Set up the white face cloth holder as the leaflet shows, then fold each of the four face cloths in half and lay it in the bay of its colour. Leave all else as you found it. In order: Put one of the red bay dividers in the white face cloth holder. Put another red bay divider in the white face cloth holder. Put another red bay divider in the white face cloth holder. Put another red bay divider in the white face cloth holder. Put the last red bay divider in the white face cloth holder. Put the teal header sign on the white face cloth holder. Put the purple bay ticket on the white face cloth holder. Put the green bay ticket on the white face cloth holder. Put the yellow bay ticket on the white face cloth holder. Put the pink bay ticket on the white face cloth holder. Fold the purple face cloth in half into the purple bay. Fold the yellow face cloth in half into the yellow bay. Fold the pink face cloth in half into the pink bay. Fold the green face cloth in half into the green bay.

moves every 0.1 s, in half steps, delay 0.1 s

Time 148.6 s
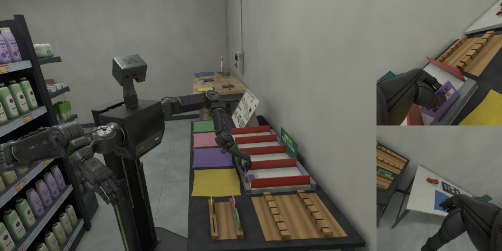C522 R432601387500600500585500448081t513490603i518589604m503590605r489590602l476588586e345582422 L558676517505598482405511529000t513465604i518454605m503456605r489460602l477457592e525598598

L499498502502492501500
hold
hold
hold
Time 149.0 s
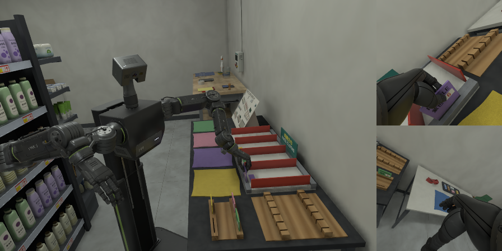C522 R432601387500600500585500448081t513490603i518589604m503590605r489590602l476588586e345582422 L558676517505598483404510526000t513465604i518454605m503456605r489460602l477457592e525598597

hold
L499500502t495473485m501505498r502506497
L499504502
L499508502
L499512502502498501500
L499512502
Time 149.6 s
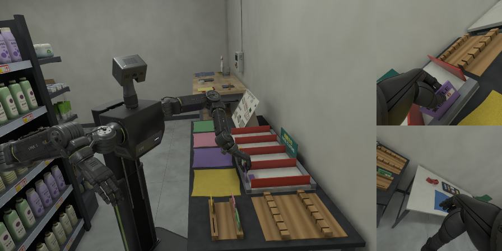C522 R432601387500600500585500448081t513490603i518589604m503590605r489590602l476588586e345582422 L558676517505598483404510526000t513465604i518454605m503456605r490460602l477457592e525599596

hold
L499506502
hold
hold
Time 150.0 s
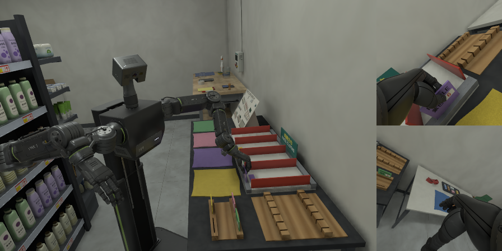C522 R432601387500600500585500448081t513490603i518589604m503590605r489590602l476588586e345582422 L558678517505599484404509525000t513465604i518454605m503456605r490460602l477457592e526599595

hold
L499502502
L499506502
L499510502
L499512502
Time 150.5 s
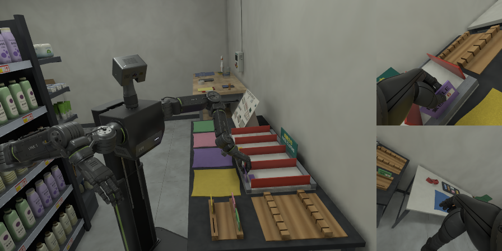C522 R432601387500600500585500448081t513490603i518589604m503590605r489590602l476588586e345582422 L558679517505599484404509525000t513465604i518454605m503456605r490460602l477457592e526600595

L499514502
L499514502
L499514502e504500493
L499512502
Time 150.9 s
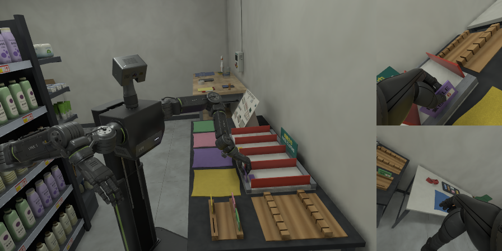C522 R432601387500600500585500448081t513490603i518589604m503590605r489590602l476588586e345582422 L558681517505599484404509525000t513465604i518454605m503456605r490460602l477457592e526601595

hold
L499504502
hold
hold
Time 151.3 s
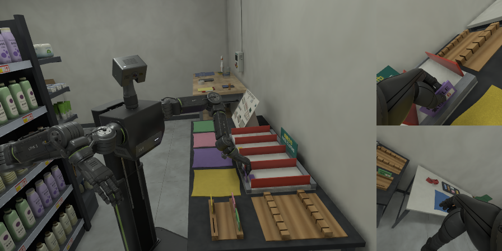C522 R432601387500600500585500448081t513490603i518589604m503590605r489590602l476588586e346582422 L558682517505599484404509525000t513465604i518454605m503456605r490460602l477457592e526601594

Lt498480491i498516493m501504498r501505497
Lt498493497i499505498m500501499r500502499
Lt500501500i500499500m500499500r500499500l500499500
Lt500501500i501498500r500498500l500498500
Lt500501500i501498500m500498500r500498500l500497500
Lt499502500i501498500m500497500r500497500l500497500
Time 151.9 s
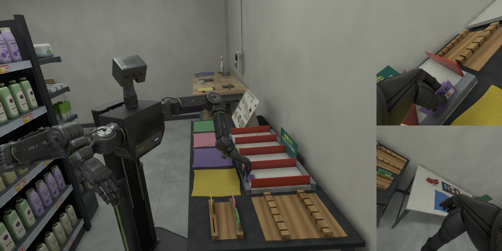C522 R432601387500600500585500448081t513490603i518589604m503590605r489590602l476588586e346582422 L558683517505599484404509525002t514468604i518452606m503455605r489458602l477457592e526601594

Lt499505500i500495500m500493500r500493500l500495500
Lt499507500i500494500m500493500r500491500l500492500
Lt499505500i499497500l500494500
Lr500495500l500494500
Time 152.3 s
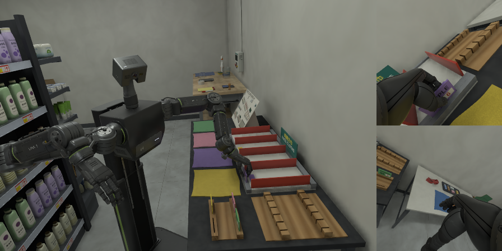C522 R432601387500600500585500448081t513490603i518589604m503590605r489590602l476588586e346582422 L558683517505599484404509525011t513472604i519447605m503449605r489452602l477451592e526601593

hold
Lr500498500
hold
hold
L499476502
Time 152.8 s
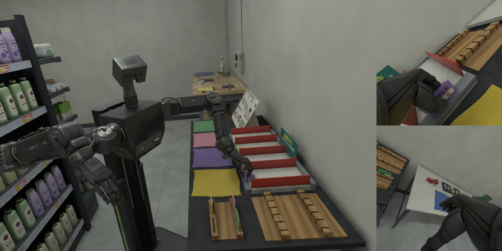C522 R432601387500600500585500448081t513490603i518589604m503590605r489590602l476588586e346582422 L558683517505599484404509525015t512474604i518447605m503447605r489447602l477445592e526601594

L497452501
L488426489
L474418472
L459430441e515470465
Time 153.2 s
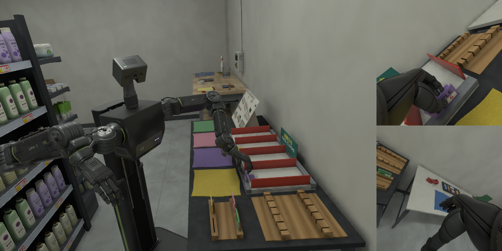C522 R432601387500600500585500448081t513490603i518589604m503590605r489590602l476588586e346582422 L557677516505599484404509525015t512474604i518447605m503447605r489446602l477445592e526599595

L449450415e527478426
L447472393501500503500e534484398
L451484382502500505500e531492385
L457492376e526498375
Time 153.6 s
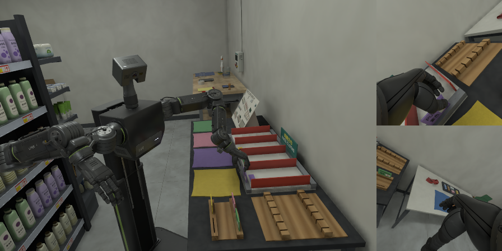C522 R432601387500600500585500448081t513490603i518589604m503590605r489590602l476588586e346582422 L551668505505599484404509525015t512474604i518447605m503447605r489446602l477445592e529595587

L461496371502500505500e517504366
L466496367500500504500e506504360
L468496364499500506500e498506367
L470498365499500506500e488510363
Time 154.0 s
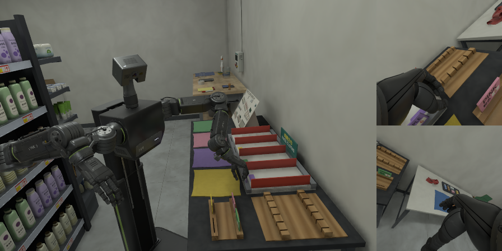C522 R432601387500600500585500448081t513490603i518589604m503590605r489590602l476588586e345581422 L545667484502599485403506525015t512474604i518447605m503447605r489446602l477445592e532595566

L470496365500500504500
L470496367500500504500
L469498373500500504500
L468506380500500504500e455522382
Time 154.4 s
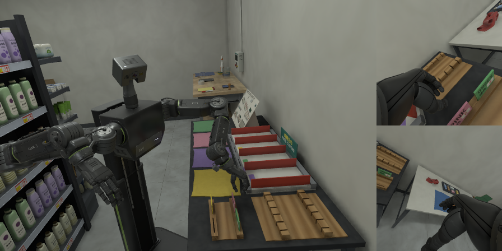C522 R432601387500600500585500448081t513490603i518589604m503590605r489590602l476588586e345582422 L540667462499599486403502525015t512474604i518447605m503447605r489446602l477445592e530597544

L467518390e451528391
L471530408499500502500e451532407
L478536433
L487530461
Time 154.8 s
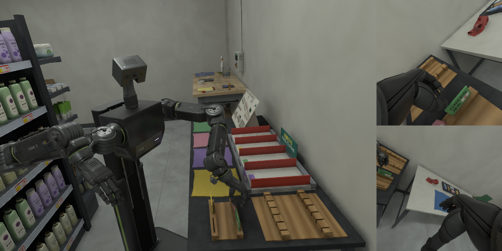C522 R432601387500600500585500448081t513490603i518589604m503590605r489590602l476588586e345582422 L535669443496599487403500524015t512474604i518447605m503447605r489446602l477445592e523601527

hold
L497506496
hold
hold
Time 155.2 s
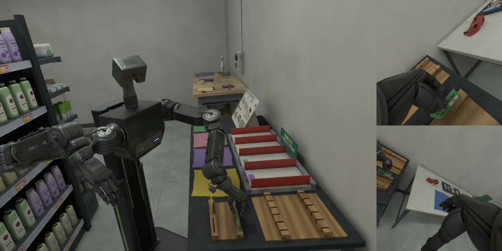C522 R432601387500600500585500448081t513490603i518589604m503590605r489590602l476588586e345582422 L533673438496599487403500524015t512474604i518447605m503447605r489446602l477445592e519604522

hold
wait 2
L502498505
hold
hold
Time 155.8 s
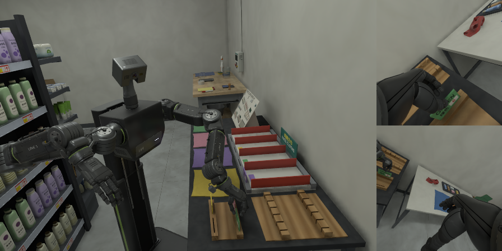C522 R432601387500600500585500448081t513490603i518589604m503590605r489590602l476588586e345582422 L533673438496599486403500524015t512474604i518447605m503447605r489446602l477445592e519604522

hold
L499504502
L498512504
L498522504
L500528504
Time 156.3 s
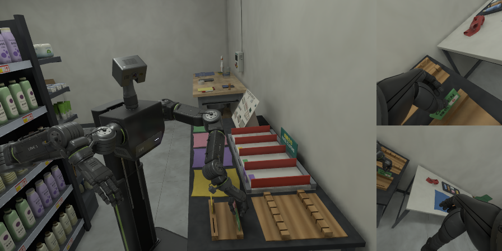C522 R432601387500600500585500448081t513490603i518589604m503590605r489590602l476588586e345582422 L533674438496599486403500525015t512474604i518447605m503447605r489446602l477445592e519604522

L499534502
L499534502
L499530502
L498524504
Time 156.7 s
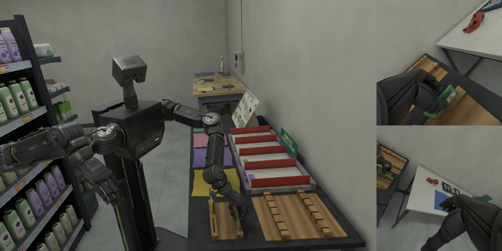C522 R432601387500600500585500448081t513490603i518589604m503590605r489590602l476588586e345582422 L533680438496599486403500524015t512474604i518447605m503447605r489446602l477445592e518608521

hold
L498506504
hold
hold
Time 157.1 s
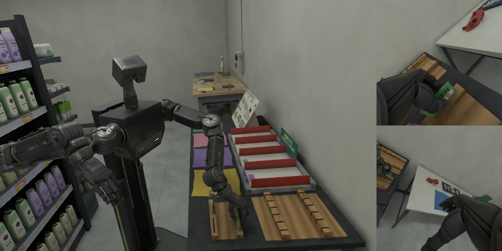C522 R432601387500600500585500448081t513490603i518589604m503590605r489590602l476588586e345582422 L533682438496599486403500524015t512474604i518447605m503447605r489446602l477445592e518610521

hold
Lt500495500i500505500m500505500r500504500l500506500
hold
Lt500495500i500506500m500505500r500504500l500506500
Lt500495500i500506500m500505500r500504500l500506500
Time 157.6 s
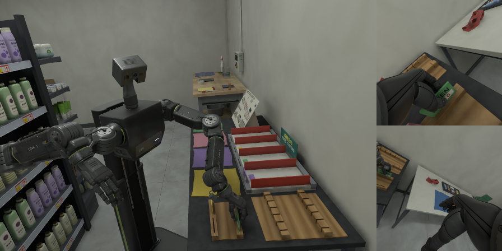C522 R432601387500600500585500448081t513490603i518589604m503590605r489590602l476588586e345582422 L533682438496599486403500524007t512471605i518451606m503451605r489450602l476450592e518610521

Lt500495500i500506500m500505500r500504500l500505500
Lt500498500i500503500m500505500r500505500
Lt501493498i499506498m500501499r500507500l501504499
Lt502481492i499512495m501503498r500506500
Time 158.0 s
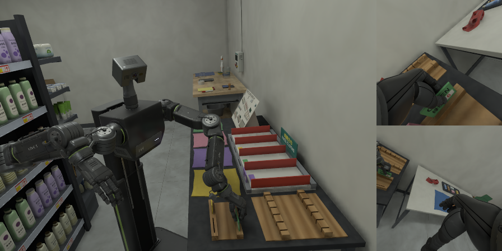C522 R432601387500600500585500448081t513490603i518589604m503590605r489590602l476588586e345582422 L533682438496599486403500524002t513469605i518454607m503456606r489455602l476456592e518610521

Lt504471484i498517491m501505496
Lt504470483i498519491m501507496l500501500
Lt503470483i497520490m500508496r501505498l500502500
L499498502t502471484i496521490
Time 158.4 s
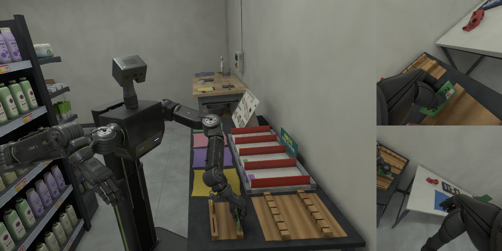C522 R432601387500600500585500448081t513490603i518589604m503590605r489590602l476588586e345582422 L533682438496599486403500524000t514465604i520453606m504456604r489459602l477458591e518610521

hold
Lr501505498
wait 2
L498480504
L500460504t502471484r502506497e506472501
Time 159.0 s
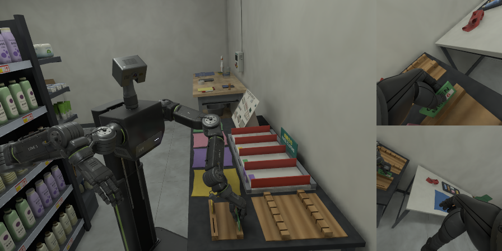C522 R432601387500600500585500448081t513490603i518589604m503590605r489590602l476588586e345582422 L533682438497599486403500525000t513466604i517454606m502457604r489460602l477460591e518610521

L500428504e511454504
L501404507e516442509
L502396517e521438521
L505404528
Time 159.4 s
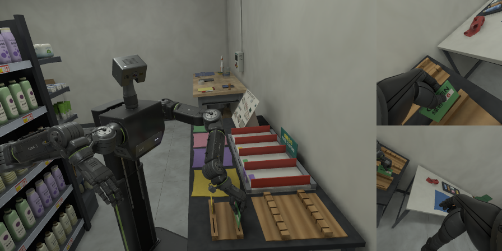C522 R432601387500600500585500448081t513490603i518589604m503590605r489590602l476588586e345582422 L533671439497599486403500524000t514466604i517454606m502457604r489461602l477460591e520604522

L507430545i499522489m501506497r501504498
L507458558
L507480575e529470559
L508490589e528458566
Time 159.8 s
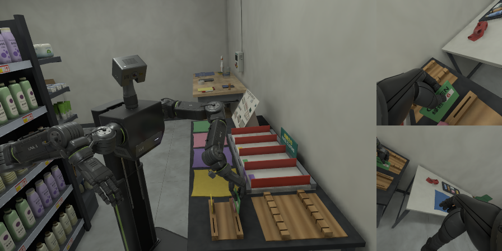C522 R432601387500600500585500448081t513490603i518589604m503590605r489590602l476588586e345582422 L534661445497599486403500524000t514466604i517454606m502457604r489461602l477460591e524596529

L507494604e529458580
L506494618e529466593
L507496627t501471484e526474606
L506498634
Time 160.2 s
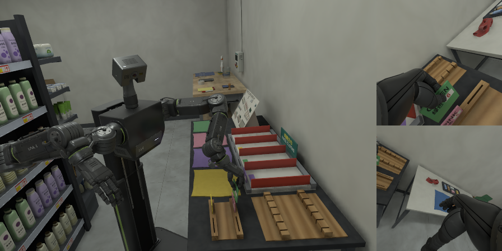C522 R432601387500600500585500448081t513490603i518589604m503590605r489590602l476588586e345582422 L536659461497599486403501525000t514466604i517454606m502457604r489461602l477460591e529590541

L506498638
L507498641
L508498639e499494630
L508500635t500472484
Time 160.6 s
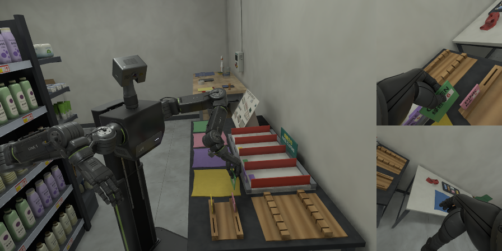C522 R432601387500600500585500448081t513490603i518589604m503590605r489590602l476588586e345582422 L537659483497599486403500525000t513466604i517454606m502457604r489461602l477460591e532588561

L509500628
L509502624
L511504620
L515506618
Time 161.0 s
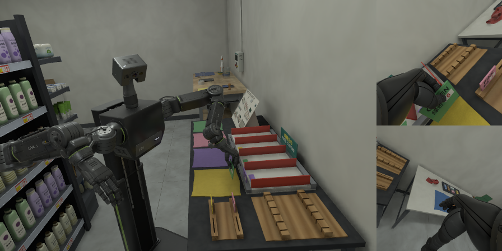C522 R432601387500600500585500448081t513490603i518589604m503590605r489590602l476588586e345581423 L539659503497599486403500525000t513466604i517454606m502457604r489461602l477460591e530588583

L516510616
L517512614
L520514614e427540620
L520516614501498498500
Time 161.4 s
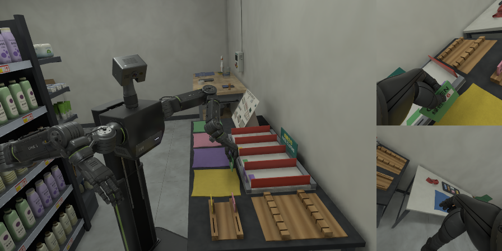C522 R432601387500600500585500448081t513490603i518589604m503590605r489590602l476588586e345581422 L541661522497599486403500525000t513465604i517454606m502457604r489461602l477460591e522591603

L524518614501498494500
L527520613501500489500t499472485m502505498
L530526608500500488500
L536532600500500488500
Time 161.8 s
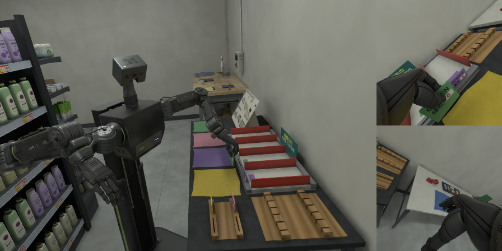C522 R432601387500600500585500448081t513490603i518589604m503590605r489590602l476588586e346582422 L546664539500599486403503524000t513466604i517454606m503457605r489461602l477460591e508597620

L547540590
L554546580
L554546564
L547540547
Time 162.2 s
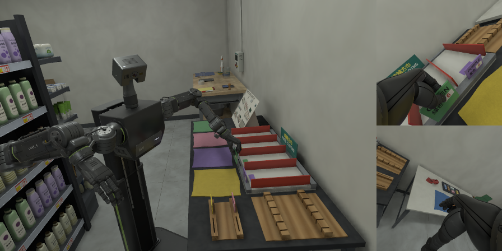C522 R432601387500600500585500448081t513490603i518589604m503590605r489590602l476588586e346582422 L553670553504599486403507524000t513466604i517454606m504457605r489461602l477460591e498600628

L532526529
hold
hold
hold
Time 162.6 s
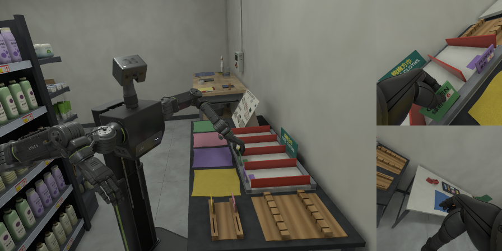C522 R432601387500600500585500448081t513490603i518589604m503590605r489590602l476588586e346582422 L558675558504599486403507524000t513466604i517454606m504457605r489461602l477460591e498600628

L499500502
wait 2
L498500499499502497500
L498502499497504496500
L497502501497508494500
L497502501497508494500
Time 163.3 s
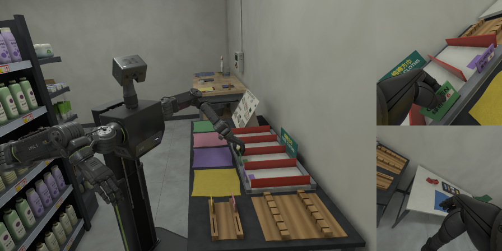C522 R432601387500600500585500448081t513490603i518589604m503590605r489590602l476588586e346582422 L558675558505599486404508525000t513466604i517454606m504457605r489461602l477460591e498600628

L499502502497508494500
hold
hold
L497500501498502499500
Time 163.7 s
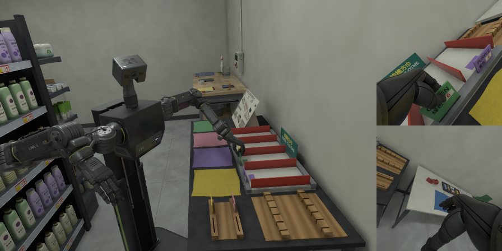C522 R432601387500600500585500448081t513490603i518589604m503590605r489590602l476588586e346582422 L559676558507598484405512529000t513466604i517454606m504457605r489461602l477460591e498600628

hold
hold
Lt498473485r502505497
hold
hold
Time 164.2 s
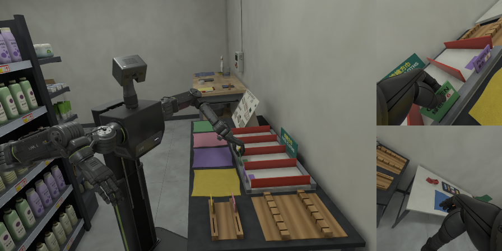C522 R432601387500600500585500448081t513490603i518589604m503590605r489590602l476588586e346582422 L558676558507598483405512530000t513466604i517454606m504457605r489461602l477460591e497600628

hold
L498498499
Lr500504497
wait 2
L497498501499500497500
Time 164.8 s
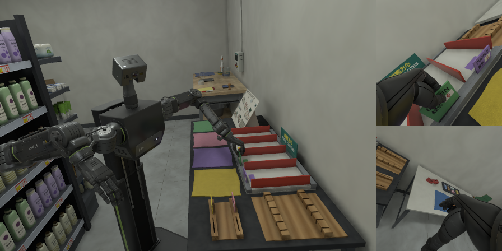C522 R432601387500600500585500448081t513490603i518589604m503590605r489590602l476588586e346582422 L558676558507598483405512530000t513466604i517454606m504457605r489460601l477460591e497600628

L496498503497502494500
L495496504496502491500
L495496504497502489500
hold
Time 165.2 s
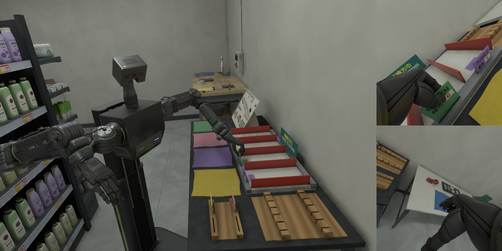C522 R432601387500600500585500448081t513490603i518589604m503590605r489590602l476588586e346582422 L558675558510598482406516530000t513466604i517454606m504457605r489460601l477460591e497600629

hold
hold
Li498523488m500505497r501504498
hold
